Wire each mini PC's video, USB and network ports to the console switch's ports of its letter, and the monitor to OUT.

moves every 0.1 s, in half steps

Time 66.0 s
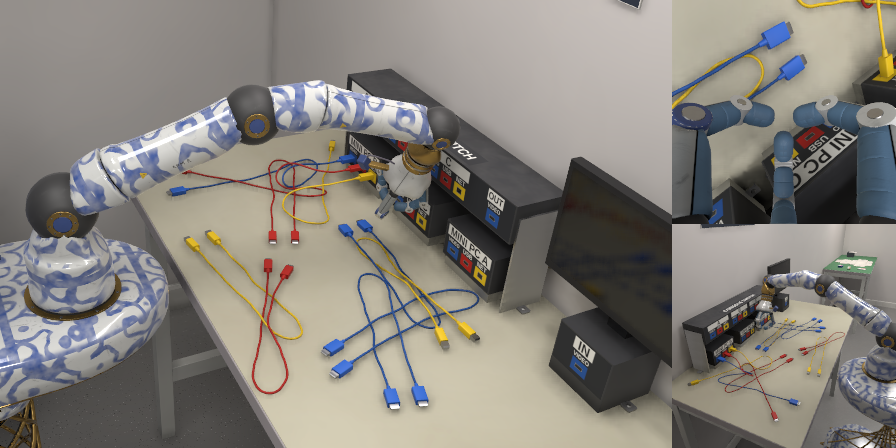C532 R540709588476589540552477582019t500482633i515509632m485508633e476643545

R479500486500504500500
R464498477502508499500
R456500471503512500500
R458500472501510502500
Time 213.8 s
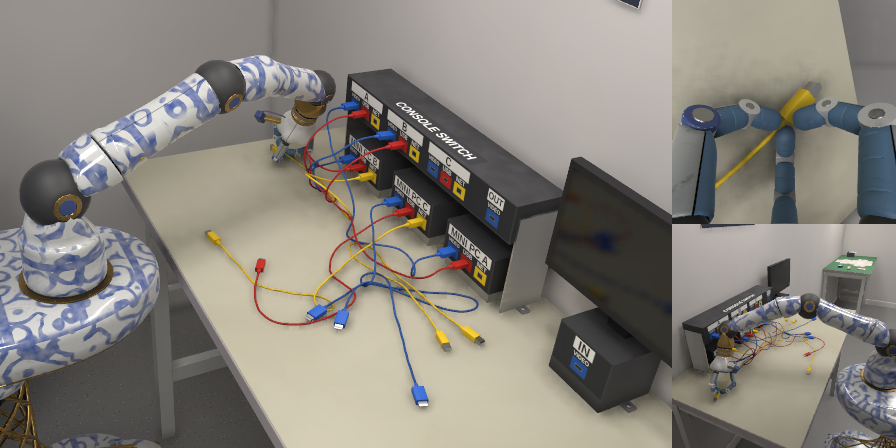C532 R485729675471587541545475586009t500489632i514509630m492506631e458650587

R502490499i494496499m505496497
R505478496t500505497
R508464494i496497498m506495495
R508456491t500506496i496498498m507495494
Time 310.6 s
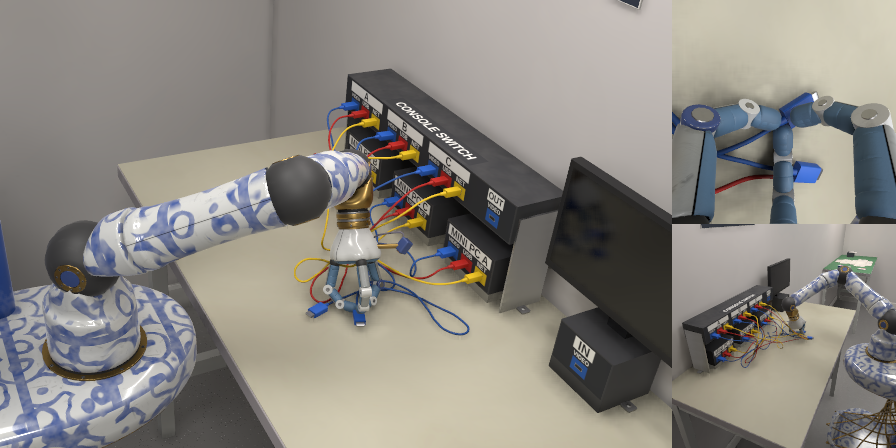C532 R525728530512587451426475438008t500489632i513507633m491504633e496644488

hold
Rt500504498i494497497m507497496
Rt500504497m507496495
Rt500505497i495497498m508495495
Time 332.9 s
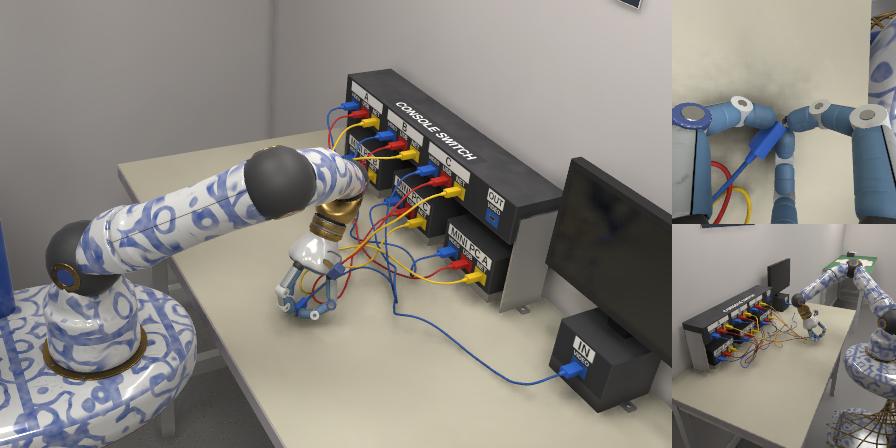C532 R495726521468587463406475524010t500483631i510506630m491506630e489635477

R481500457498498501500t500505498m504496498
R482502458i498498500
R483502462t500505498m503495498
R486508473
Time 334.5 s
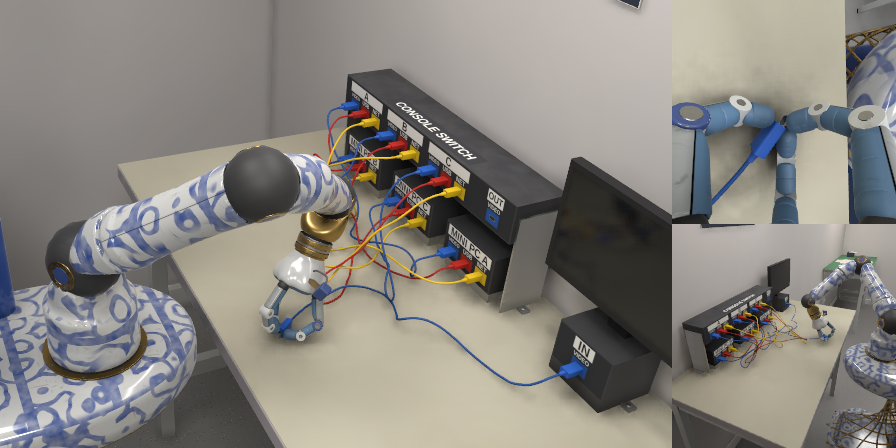C532 R490727510468587462406475523011t500482632i509506630m491508631e485632469

R504472505503500498500i502501500m498501500
R509458511505500496500t500501500i503502501m496501501
R515452522508500494500i504502501m495501501
R522450534511500491500i504502502
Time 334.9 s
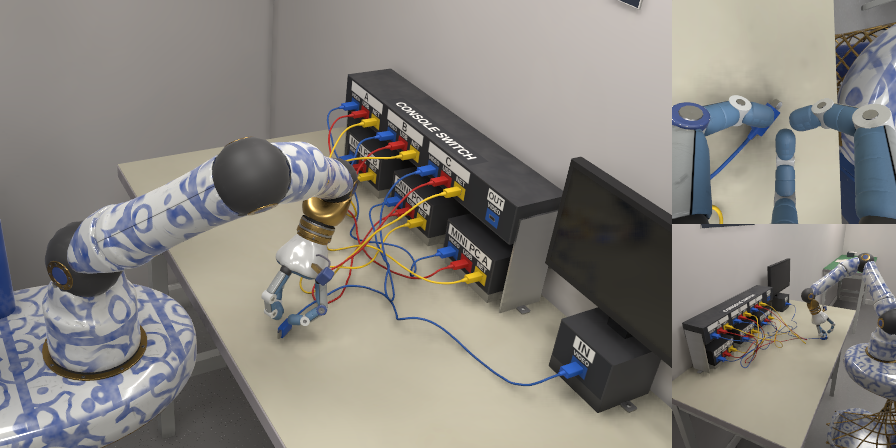C532 R492719513470589465405477522015t500482632i512508631m488508632e481628469

R527450540514500489500
R527452540516500488500
R523458535514500489500
R520468528511500491500
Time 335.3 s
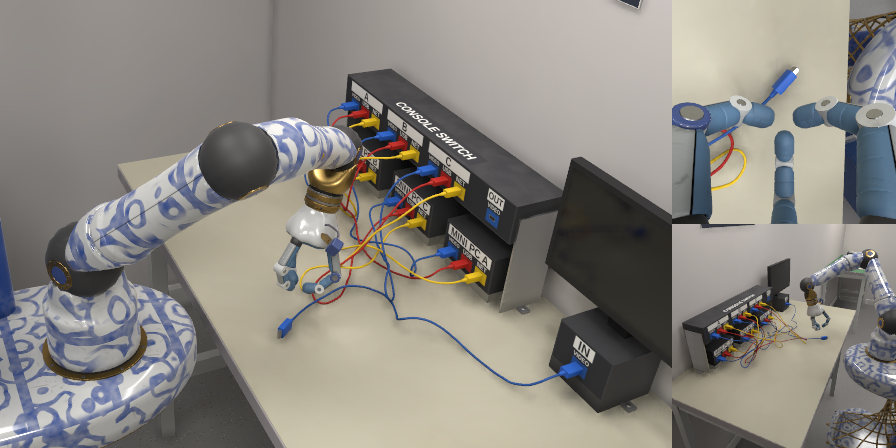C532 R497710521478594474404483520018t500482632i515509632m486509632e477623469

R512480518506500495500
R505492506
R501498502
hold
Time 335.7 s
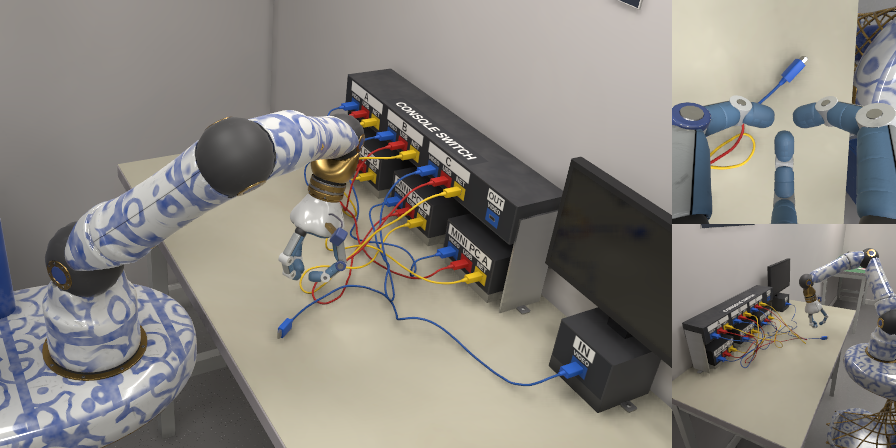C532 R499707524480595477403485520018t500482632i515509632m486509632e477622470

hold
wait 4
R499512496498492501500t500497500i503502500m496502500e510512497
R498524494497480502500t500491500i508504500m492505500
R500540490495466504500i508504500m492504500
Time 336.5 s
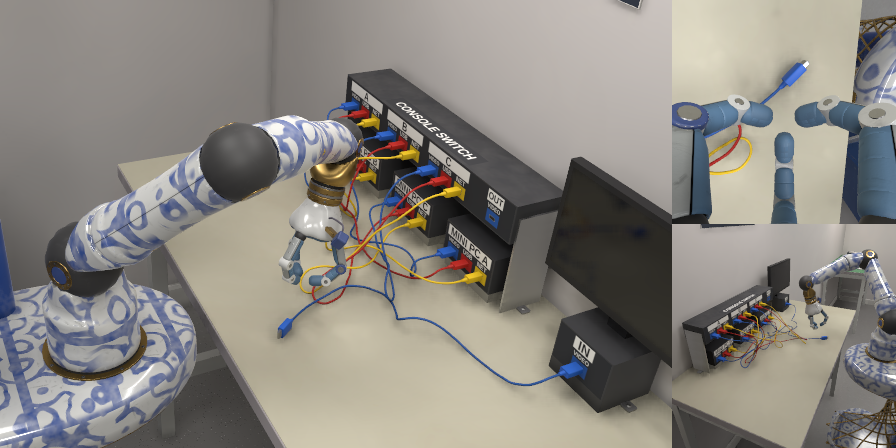C532 R499710523481595474402484513025t500479632i517510632m482510632e479624470

R500552487492454503500
R499556486492454503500
R498552488492458503500
R497542490496470501500
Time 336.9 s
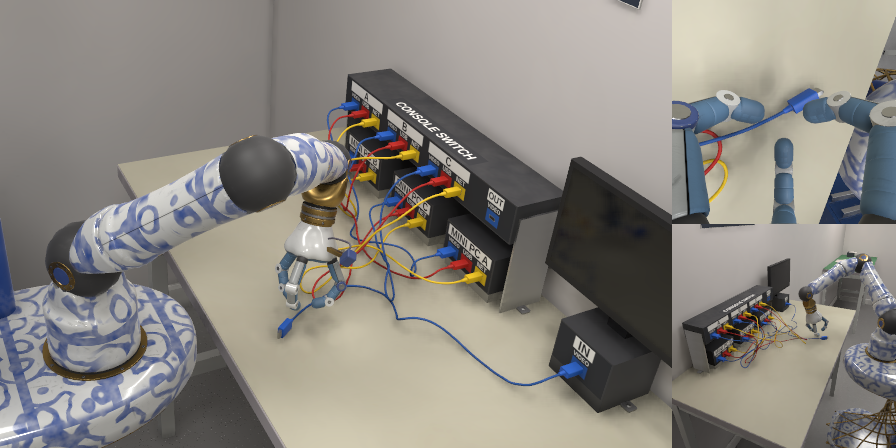C532 R499721520488593464403481483037t500473632i523513633m477513632e484630472

R498532491497482500500
R497526492
R496524495
R494516499500502500500
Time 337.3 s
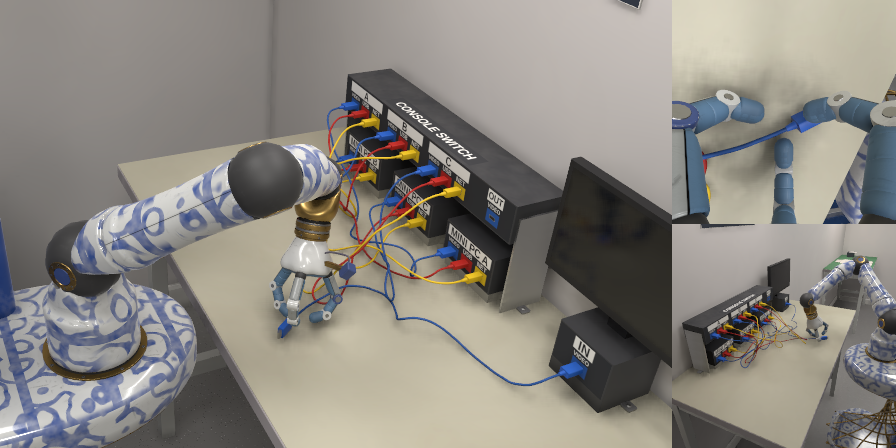C532 R499727518491592462405480476037t500473632i523513633m477513632e486632473

R490506503497506500500e507508502
R487502506496514501500
R485500507494522502500
R486498508496524501500
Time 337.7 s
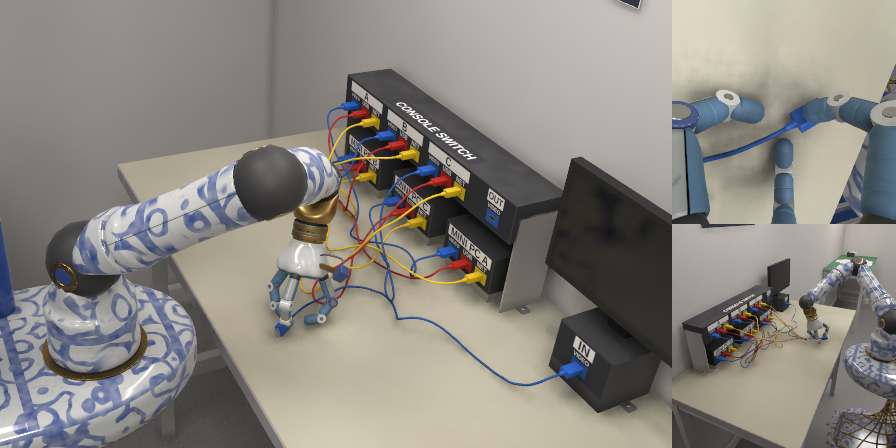C532 R496728519486591461403479485037t500473632i523513633m477513632e487633474

R488498507498522501500
R487500506500522500500
R487500506503522500500
R494500505511520494500
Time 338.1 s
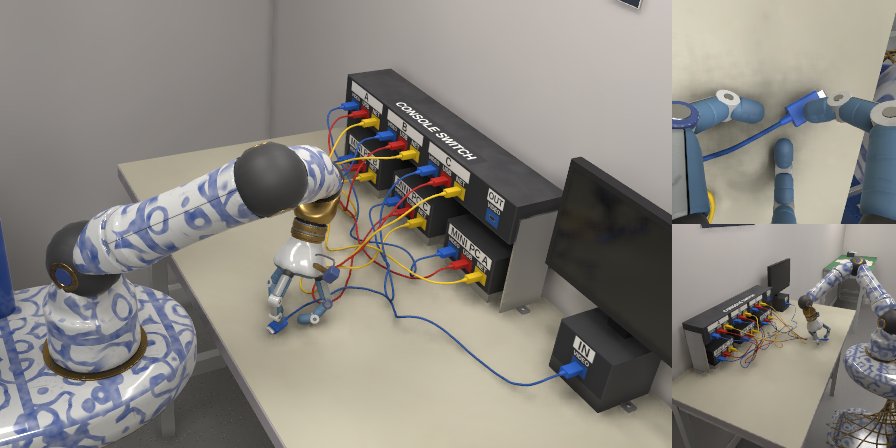C532 R493728521480591463402479501037t500473632i523513633m477513632e487633475

R498500501521516488500t500504500i498499500m502499500
R500500500521510488500t500502500m501499499
R500502500514508492500t500504499i495498498m504498498
R500502500t500502500i497499500m503499500
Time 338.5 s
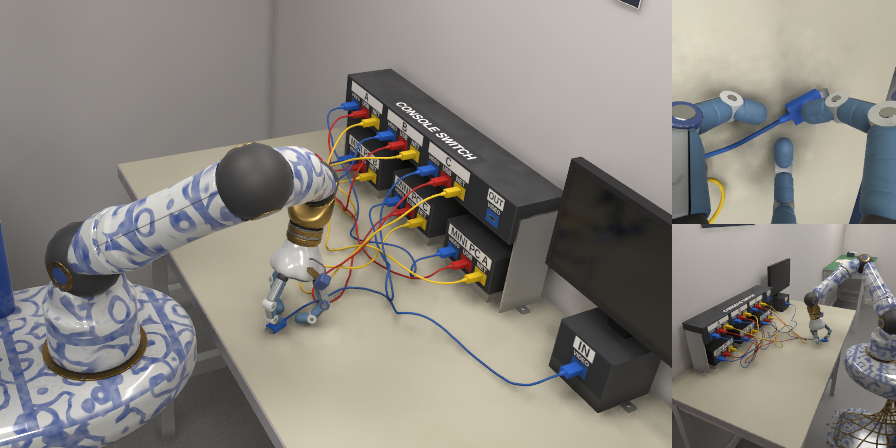C532 R493728522484596477401486508032t500476632i521512632m479512631e483630468

Rt500501500i497499499m502499500
R500500497497500502500t500503499i495497498m505497498
R500500497t500506497i492495495m508495495
R499500498497500502500t500506497m508496496
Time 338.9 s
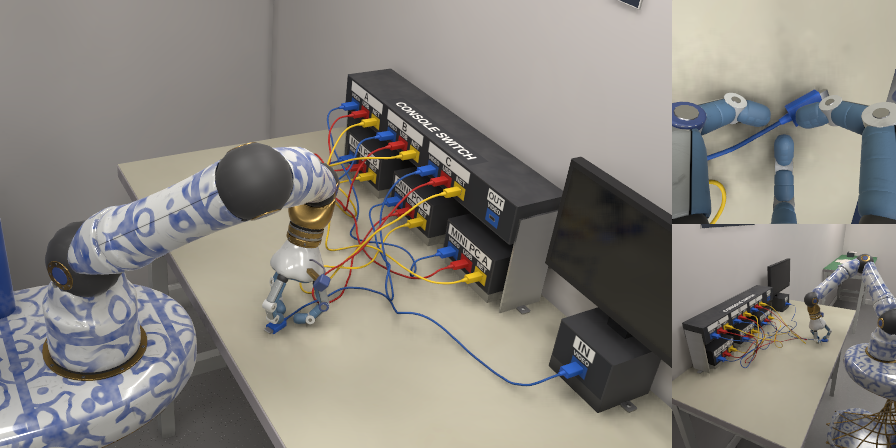C532 R493729521484596476401485509022t500480631i515509630m484509630e483630468

R498500497495500504500t500503499i497498499m503498499
R498500497495500504500t500500503i502501505m498501505
R499500498495500504500t500497503i503502504m497501504
R499498498491500505500t500501500i498499500m502499500
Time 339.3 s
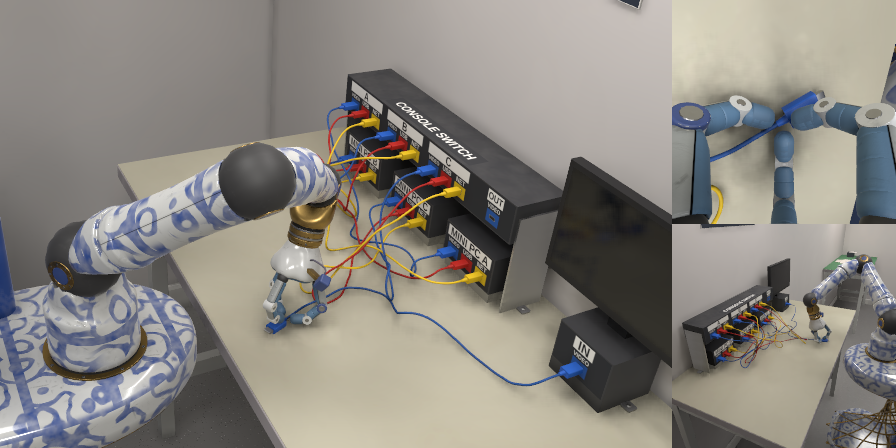C532 R492728521481594473402483509017t500482632i514508631m486508631e484630469

R499500498488500507500t500506497i493496496m508496495
R499500498488500507500i492495495m508496495
R499500498488500507500t500499502i503502503m497502503
R500504497485500510500
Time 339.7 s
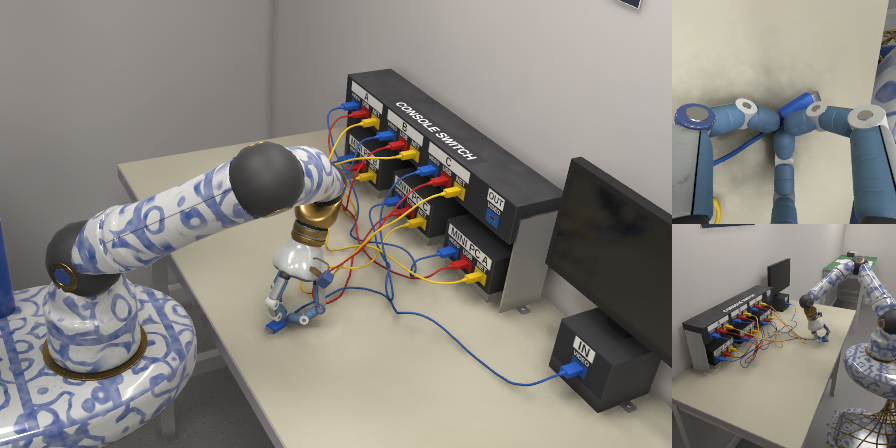C532 R492728520476591465403479511006t500487630i508505628m492505628e487632474

R502506499486500511500
R502506499491498507500i503502502m495503504
Ri503501501m498501501
Rt500498502m498501501
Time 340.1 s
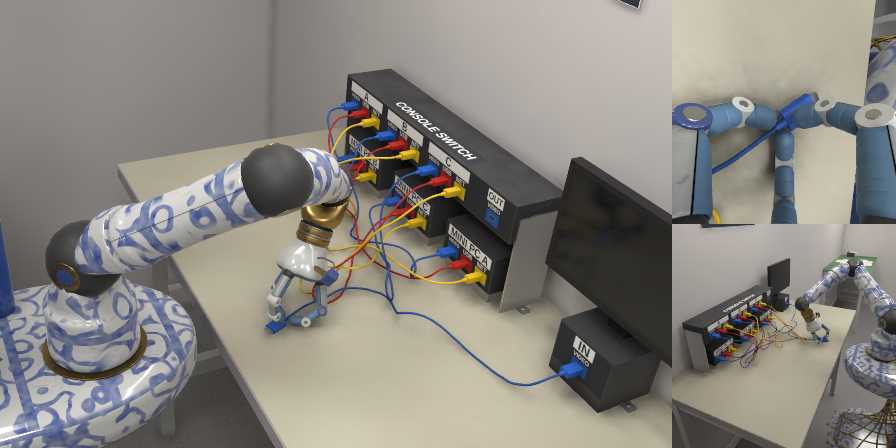C532 R492728520472587459404475512016t500484631i514509632m487508632e489635478

Ri501500500m497501501
Rm497501502
Rt500497502
R499506498t500501502i498499501m500499502
Rt500504501i496498500m503498501
hold
Rt500504500i495497499m504497500
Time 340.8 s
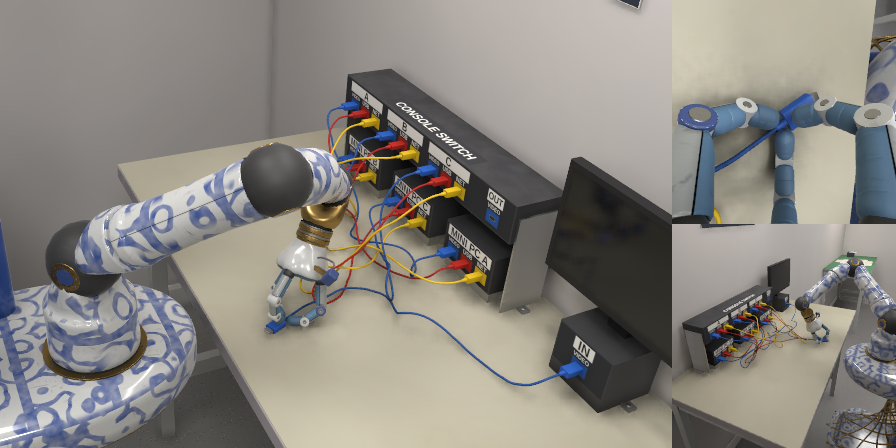C532 R492728520472587459404475512013t500487632i514508633m488507632e489635478

Rt500504500m504497500
Rt500504500m504497500
Rt500504500i496498500m505498500
Rt500499500m501500500
hold
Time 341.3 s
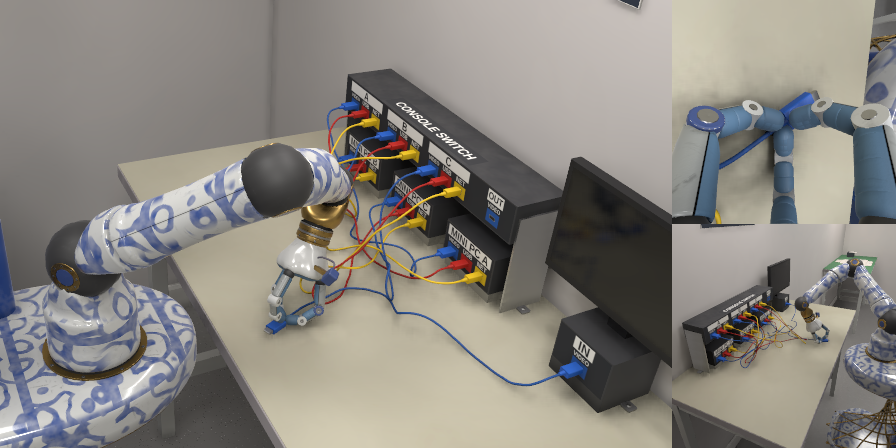C532 R492728520472587459404475512007t500490633i512507632m490505633e489635478

Ri496498501
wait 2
Rt500504498i496498498m506498497
R499508498t500507495i492495494m511495492
Rt500510493i488493491m514493489
R499502498i489494493
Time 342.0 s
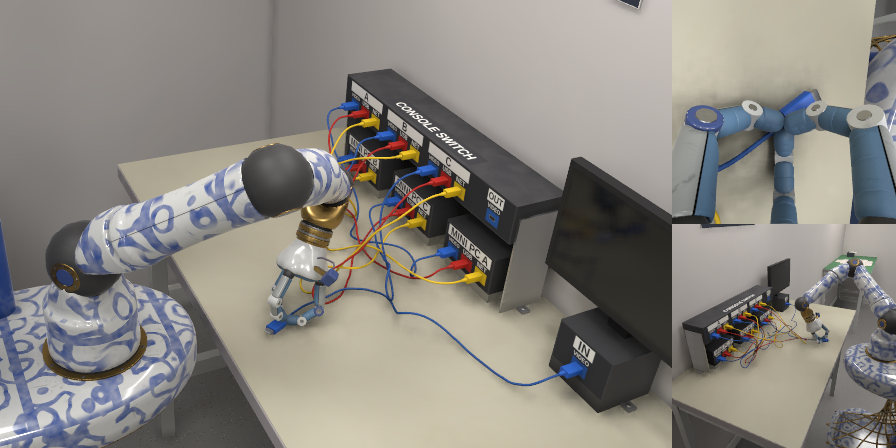C532 R492729520472587459404475512001t500491632i506504628m492505632e489635478

R499494498i493496496m512492490
R500484500t500509494i493496496e496496495
R502474503t500506496i496498499m509494494e495492497
R505462509t500507496m509494493e490486500
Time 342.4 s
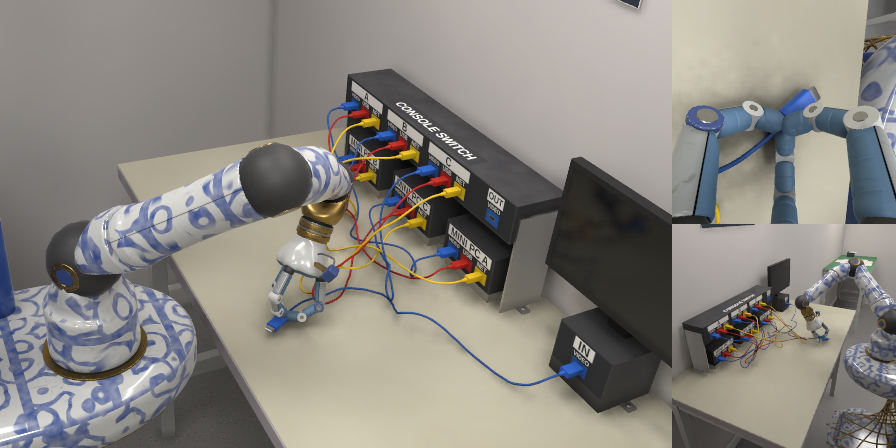C532 R492726520472587459404475512001t500491632i506504628m492506632e488634477

R506456511
R505460509i496497497m510493492
R503468508
R501482504
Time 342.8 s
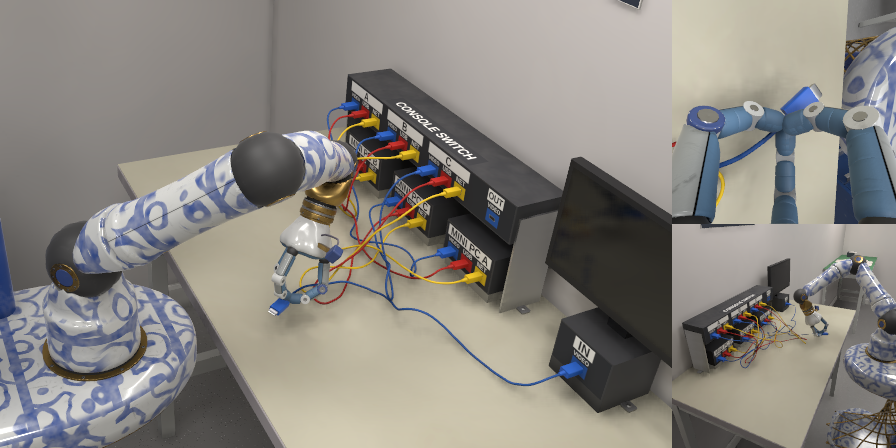C532 R493718522472587459404475512000t500492632i506504629m493506633e486630478

hold
hold
hold
R500480500
R500456500500502500500
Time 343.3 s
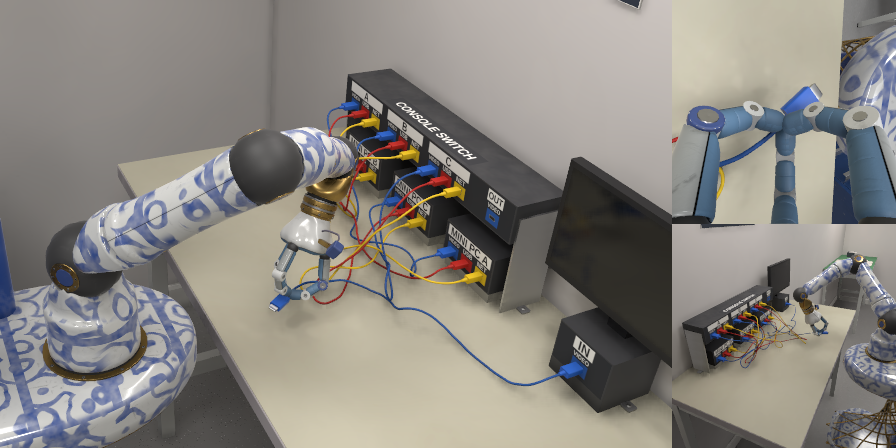C532 R493715522472587459404475512000t500492632i506504629m493506633e485629478

R503428500500506500500
R508412501500512500500e472468494
R522422503497536500500t500508495i494497497e482480496
R537446504497562500500t500509494i493496496m511492491e494494499
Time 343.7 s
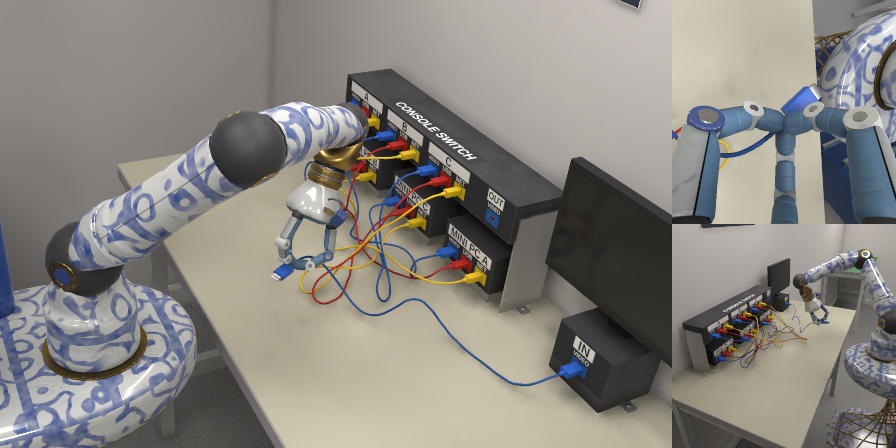C532 R495699523468587462406476524000t500492633i506504629m493506633e480623477

R543468506496574501500t500510493i492495494m513491489e504504499
R545482505494578499500i491495493m514490488e508510497
R545490505494580499500t500511492
R545490505496580501500
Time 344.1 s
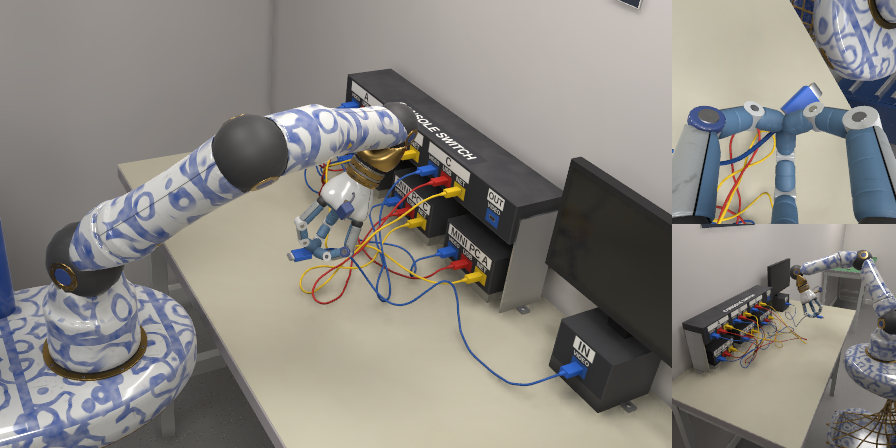C532 R504694525452586483434477572000t500492633i506504630m493506633e481625476

R544490504496578501500
R544490504497578500500
R542488505497578500500
R542488505497580502500
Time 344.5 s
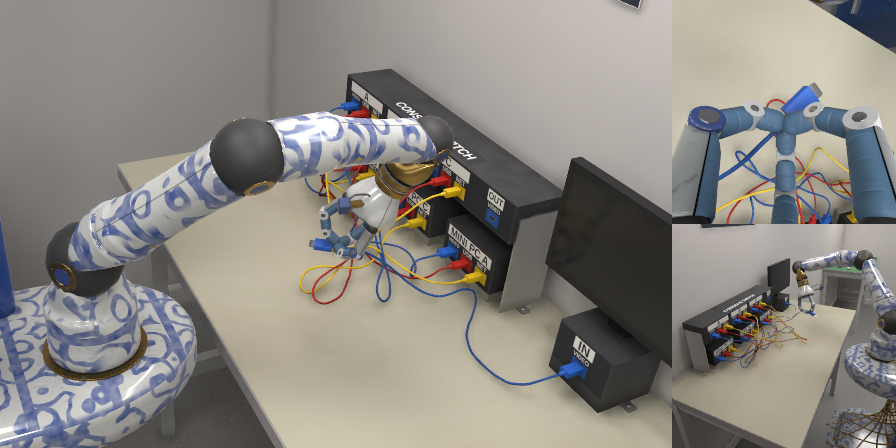C532 R513692526449586510484480597000t500492633i506504630m493506633e480624474

R542488505497580502500
R542488505497578502500e480488478
R539488505500578503500
R541488506500580503500
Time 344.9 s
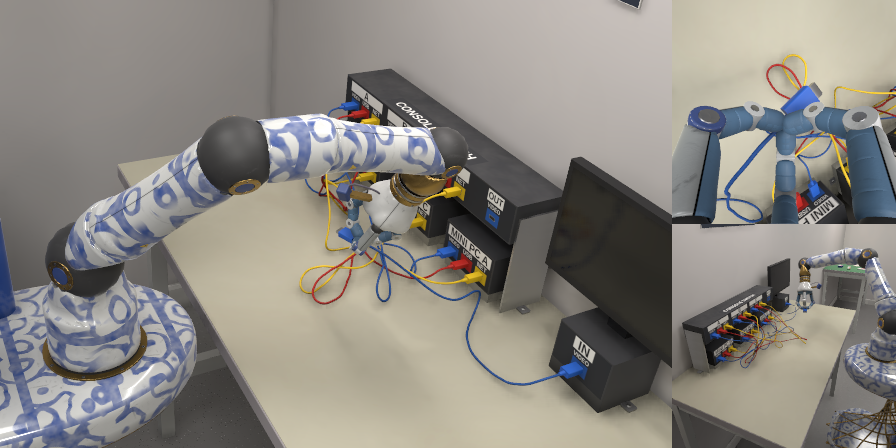C532 R523690528461585535540482590000t500492633i506504630m493506633e476622470

R541488506500580503500
R539486507500578503500
R538486506501578504500
R538488506501578504500
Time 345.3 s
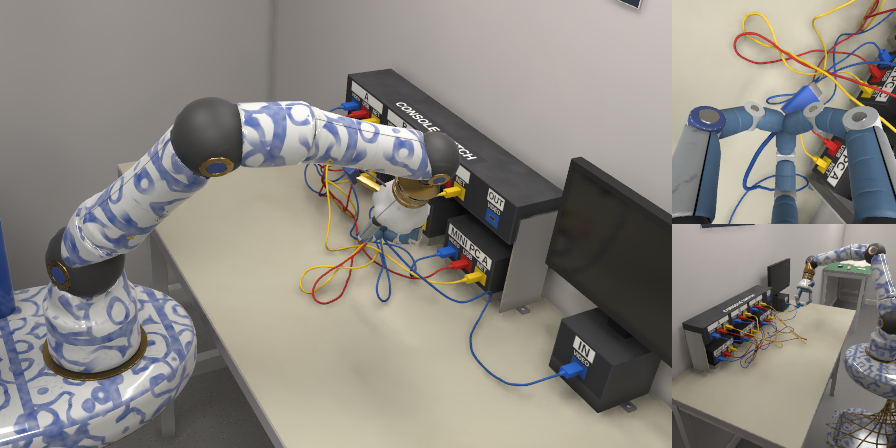C532 R532687530484585551584485553000t500492633i506504630m493506633e468615470

R539488507501578502500
R539488510501580502500
R539486510502580503500
R539486510504580502500
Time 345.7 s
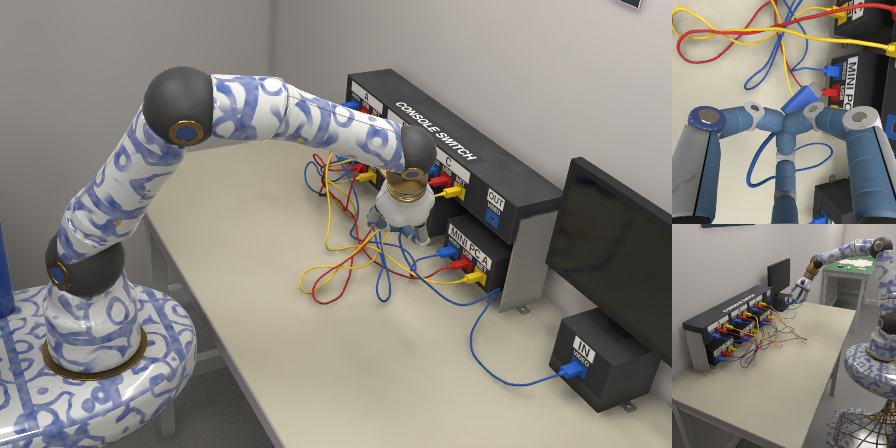C532 R541685532512584553599487498000t500492633i506504630m493506633e460608476

R540488512503578500500
R540490515503576500500
R546494520503568500500
R551502523503552500500
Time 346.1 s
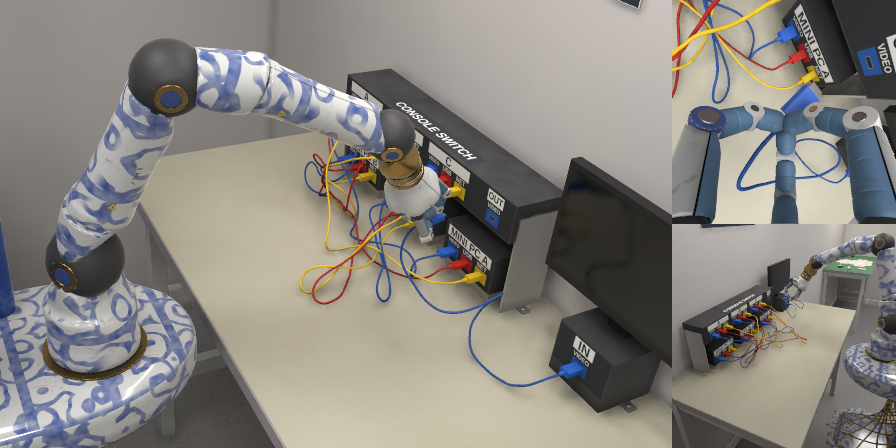C532 R551683535537583541583489446000t500492633i506504630m493506633e455604485

R555510528500532500500
R554516529499514498500
R548518528499504498500
R539516523e541524506
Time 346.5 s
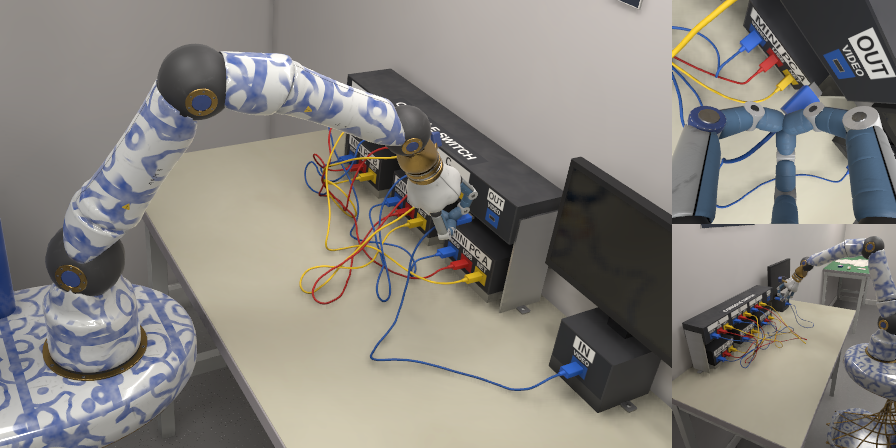C532 R563685540543583535574490434000t500492633i506504630m493506633e463608491

R521510514t500509494i493495495m512491490
Rt500508494i494496496m511492491
Rm510492491
Rt500508494
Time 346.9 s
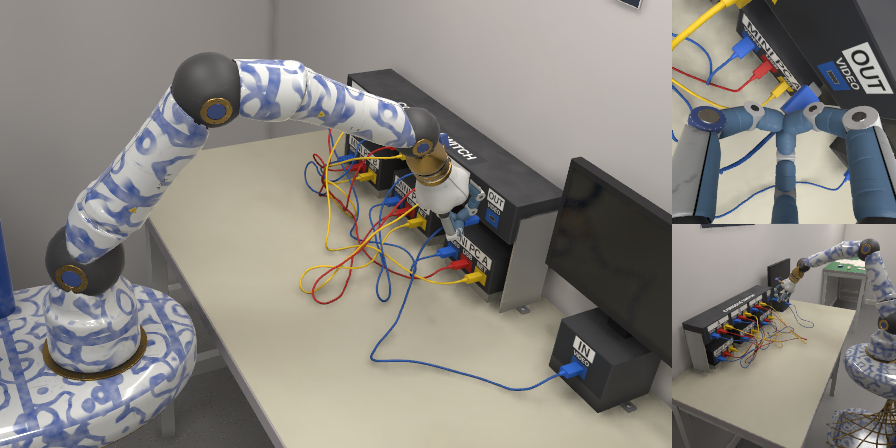C532 R565687542543583535574489434000t500492633i506504630m493506633e466610491

hold
R504500499
R508500501
R511500501
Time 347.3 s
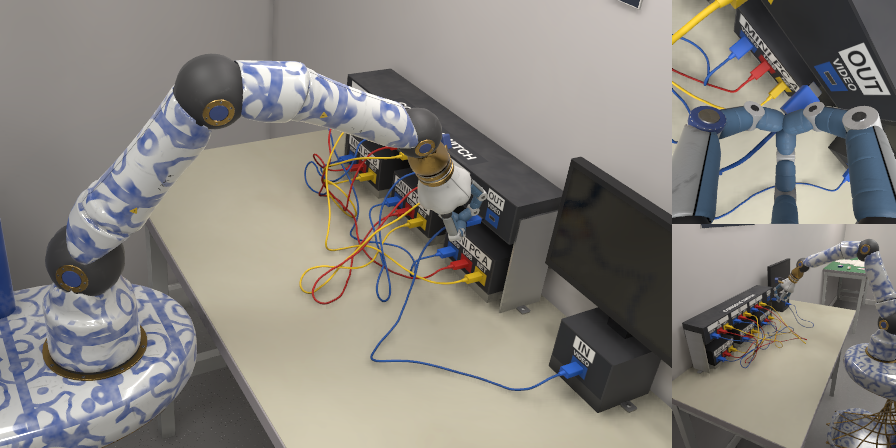C532 R566687542543583535574489434000t500492633i506504630m493506633e467611491

R510500503
R510498503
R512500503
R512502503
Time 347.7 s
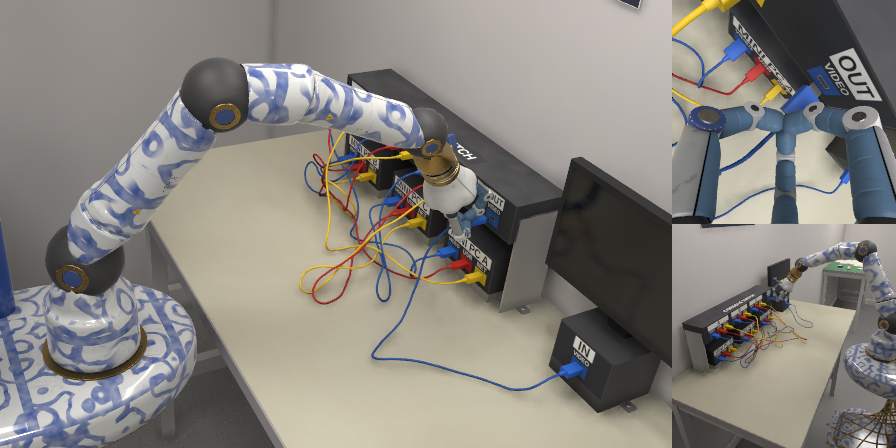C532 R569687542543583535574489434000t500492633i506504630m493506633e469612491

R510502503
R508502501
R508504501500502500500
R510502503
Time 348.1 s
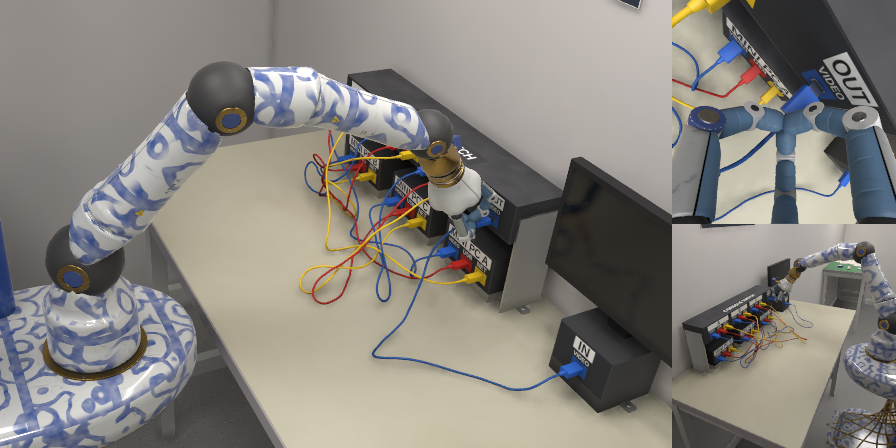C532 R571688542543583535574489433000t500492633i506504630m493506633e471613492

R509500505500502500500
R509498505501504502500
R512498508501504502500t500509494i493496495m512491491
R515498509500504500500t500510493i492495494m513491489
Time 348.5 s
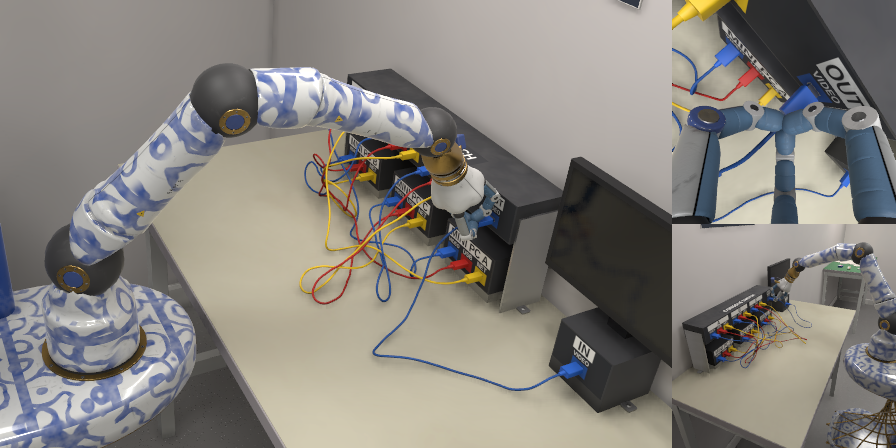C532 R572687543543584534572491432000t500492633i506503630m492506633e472614493

R516498508t500511492i491495493m514490488
R516500508
R520502509i491495493
R523502510
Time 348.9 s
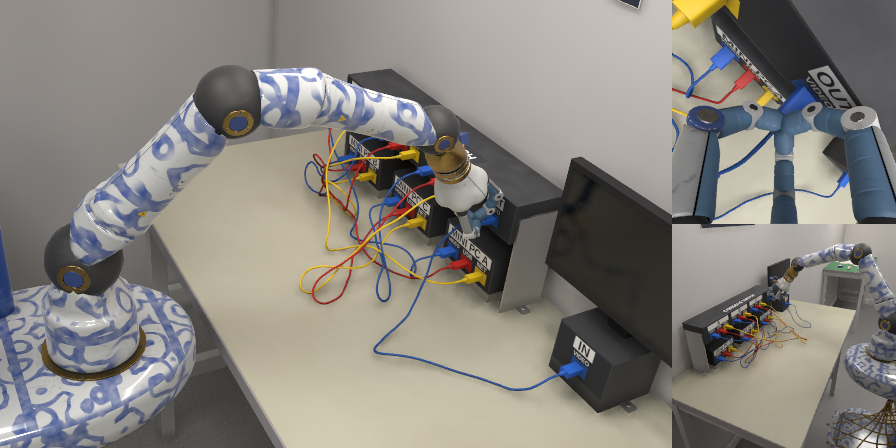C532 R574687544543584533572490431000t500491633i505503629m492505633e473615494

R522504508
R523502510
R527502512
R531502514
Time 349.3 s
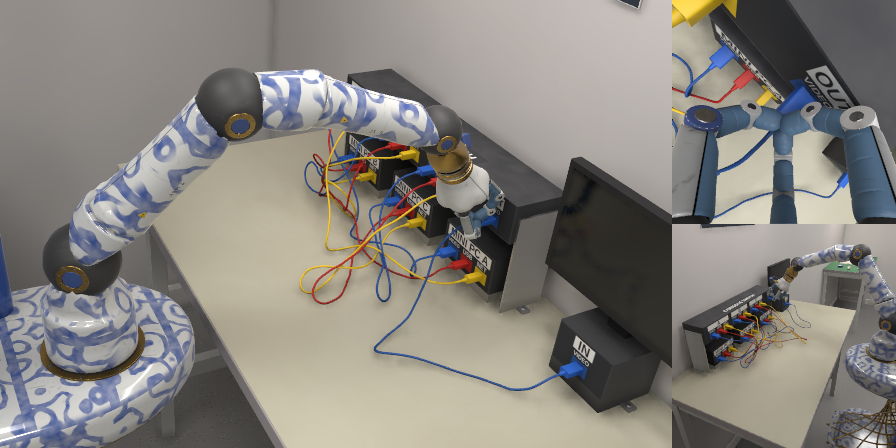C532 R574687544543584533572490432001t500490633i505502629m492504633e475616495

R505502503
hold
hold
hold
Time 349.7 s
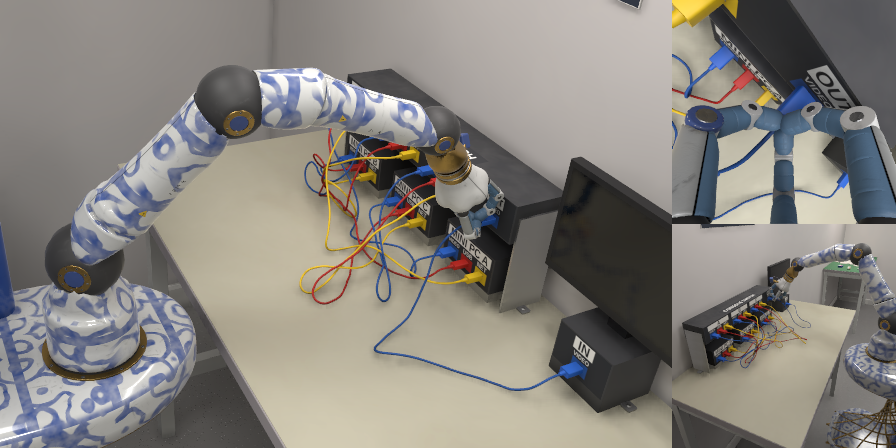C532 R574687544544584534572490431000t500490633i505502630m492504633e474615494

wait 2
R507502505t500511493i493497494m513493489
R505502503t500504496i500500498m506497494
R500500500t500495499i507505502m497502498
R492498496t500492500i510506503m493504500
R481488489t500492500m492504500
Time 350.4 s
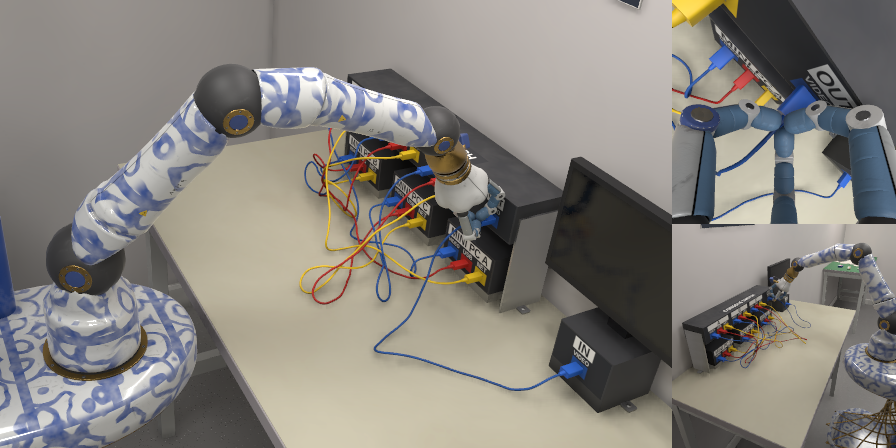C532 R573687543544583534572490431008t500487632i510506630m490506631e472614494

R469478481m495503501
R455466472t500499500
R437458463t500498500i503502500m498501500
R424450458t500493500i507504500m493504500
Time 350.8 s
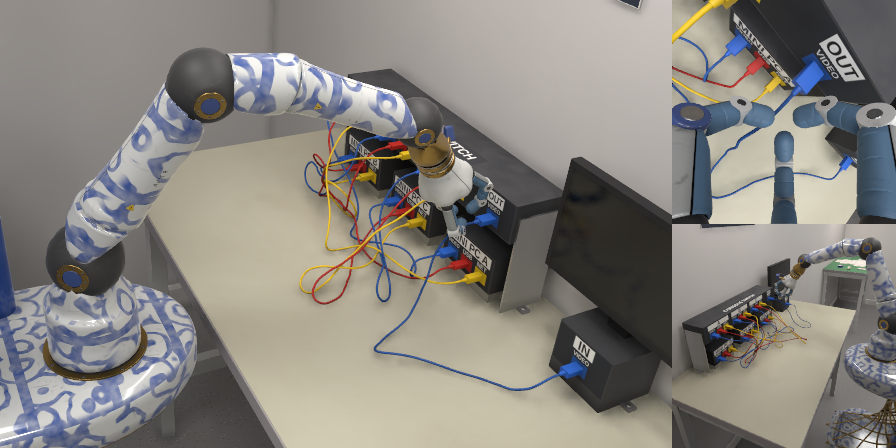C532 R564681538544583534572490431019t500482632i515509632m485509632e462608491

R414446453t500487500i511506500m489506500
R414446453t500486503i512507503m488507503
R420450457
R438460467i505503502m495503502
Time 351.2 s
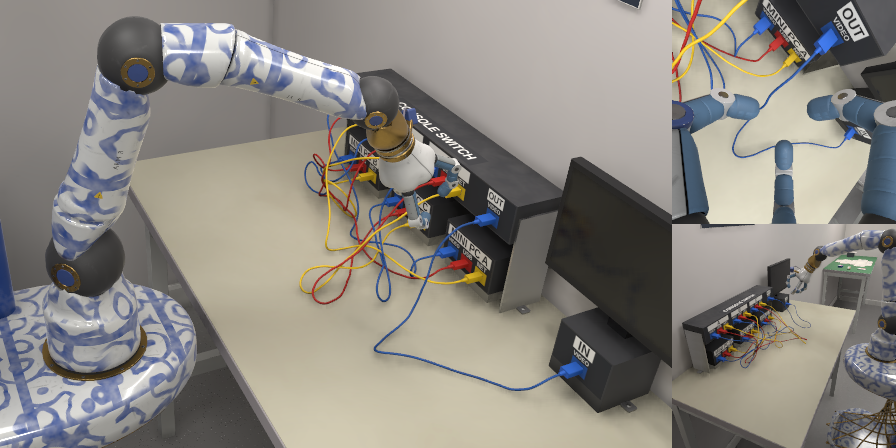C532 R546670528545583534572489431047t500467635i527516634m473516634e441599490

R457474478t500499500
R478486489
hold
hold
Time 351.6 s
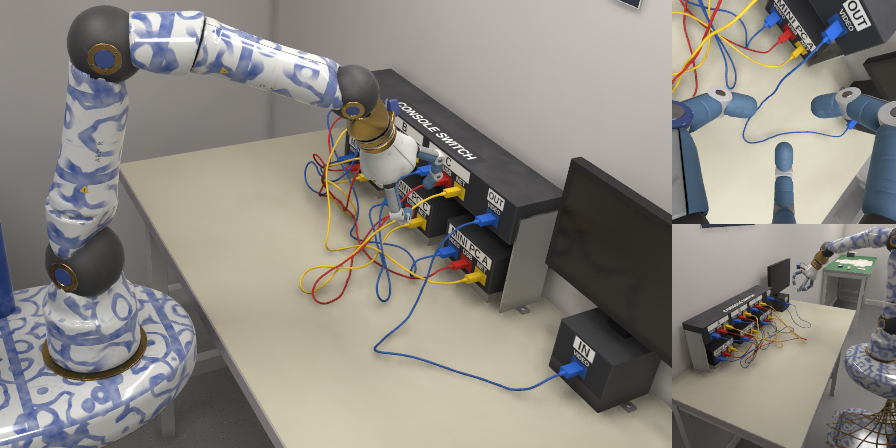C532 R541666526544583534572490431051t500467635i529517635m471517635e435597492

hold
hold
hold
hold
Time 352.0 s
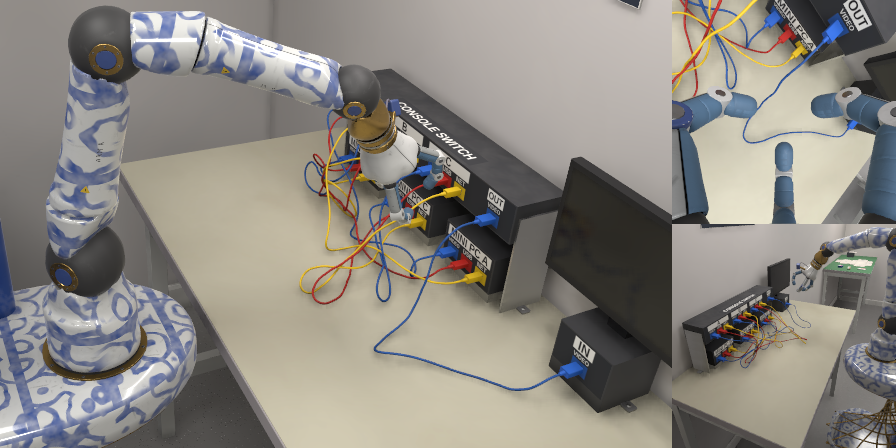C532 R541666526544583533572490431051t500467635i529517635m471517635e435597492

hold
hold
hold
hold
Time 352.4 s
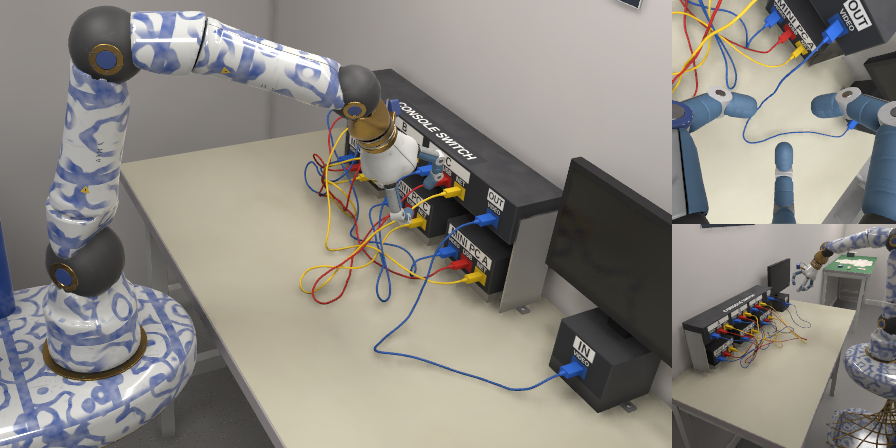C532 R541666526544583533572490431051t500467635i529517635m471517635e435597492

done
